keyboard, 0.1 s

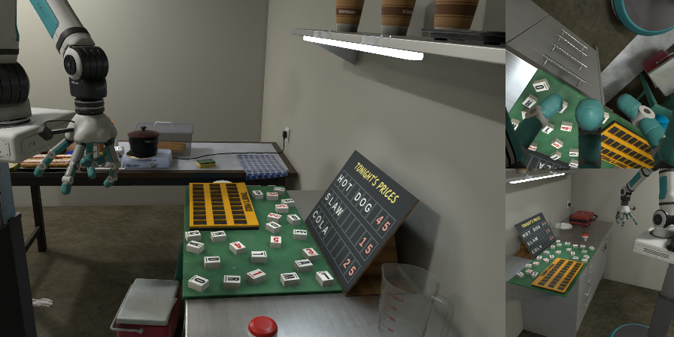R -340 350 914, 0 100 0, 13 0 99, 102, tips 0 -119 127, 111 -36 129, 22 30 147, 13 -17 98, -35 -12 147. Base. Camera 653, 2 32 95, 100 -5 0

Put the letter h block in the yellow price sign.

> x1 ring 0 1 -1 B 22 2 1.8
